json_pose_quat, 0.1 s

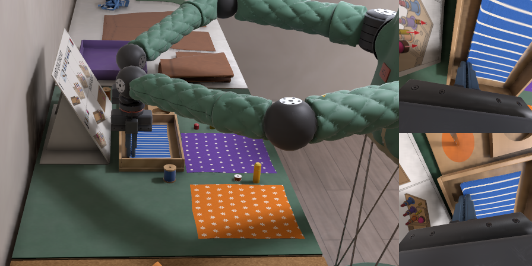R 885 -221 34, 0 1 -100, -99 12 0, 2. L 907 -32 34, 0 0 -100, -99 12 0, 2. Camera 1134 1622 891, -22 -88 -43, -97 22 6
{"right": {"position": [0.885, -0.221, 0.034], "rotation": [0.003, -0.664, 0.747, 0.003], "gripper": 0.002}, "left": {"position": [0.907, -0.032, 0.034], "rotation": [0.002, -0.665, 0.747, 0.001], "gripper": 0.002}}

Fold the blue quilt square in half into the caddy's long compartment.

{"right": {"gripper": 0.016}, "left": {"position": [0.908, -0.032, 0.033], "gripper": 0.016}}
